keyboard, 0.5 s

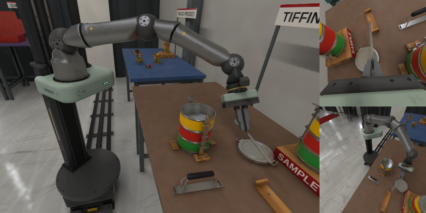R 308 334 480, 18 82 -54, -98 21 -2, 7. Base. Camera 428, 2 48 87, 100 -4 0

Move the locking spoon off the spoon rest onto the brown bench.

> a19 w118 i2 e9 j5 x7
